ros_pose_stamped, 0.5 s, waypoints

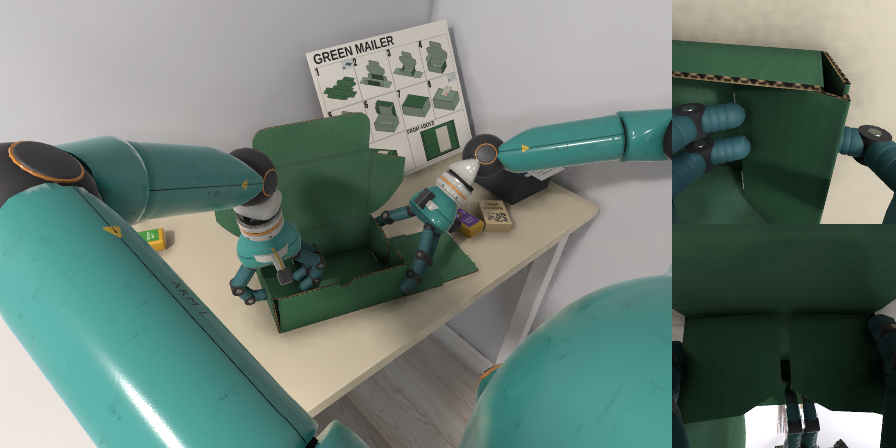R 490 -166 30, 15 72 -68, -98 21 0, 126, tips 0 -78 144, 12 68 150, -12 76 145. L 521 28 44, 1 -17 -99, 29 94 -16, 46, tips 0 32 129, 12 -32 132, -12 -30 131. Base. Camera 62 297 617, 60 -49 -64, -62 -78 2
right_pose: {position: {x: 0.4898, y: -0.1655, z: 0.0303}, orientation: {x: -0.575, y: 0.713, z: 0.254, w: 0.312}}
right_gripper: {position: 0.1261}
right_thumb: {thumb_x: 0.0000, thumb_y: -0.0780, thumb_z: 0.1435}
right_index: {index_x: 0.0115, index_y: 0.0680, index_z: 0.1496}
right_middle: {middle_x: -0.0115, middle_y: 0.0763, middle_z: 0.1454}
left_pose: {position: {x: 0.5210, y: 0.0278, z: 0.0442}, orientation: {x: 0.147, y: 0.985, z: -0.083, w: 0.015}}
left_gripper: {position: 0.0462}
left_thumb: {thumb_x: 0.0000, thumb_y: 0.0324, thumb_z: 0.1292}
left_index: {index_x: 0.0115, index_y: -0.0323, index_z: 0.1319}
left_middle: {middle_x: -0.0115, middle_y: -0.0295, middle_z: 0.1305}
base: {forward: 0.0000, left: 0.0000, turn_left: 0.000}

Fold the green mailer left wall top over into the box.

right_pose: {position: {x: 0.4901, y: -0.1643, z: 0.0304}, orientation: {x: -0.575, y: 0.712, z: 0.255, w: 0.313}}
right_gripper: {position: 0.1182}
right_thumb: {thumb_x: 0.0000, thumb_y: -0.0725, thumb_z: 0.1458}
right_index: {index_x: 0.0115, index_y: 0.0670, index_z: 0.1499}
right_middle: {middle_x: -0.0115, middle_y: 0.0688, middle_z: 0.1481}
left_pose: {position: {x: 0.5236, y: 0.0317, z: 0.0244}, orientation: {x: 0.143, y: 0.984, z: -0.063, w: 0.086}}
left_gripper: {position: 0.0306}
left_thumb: {thumb_x: 0.0000, thumb_y: 0.0101, thumb_z: 0.1202}
left_index: {index_x: 0.0115, index_y: -0.0133, index_z: 0.1242}
left_middle: {middle_x: -0.0115, middle_y: -0.0139, middle_z: 0.1239}
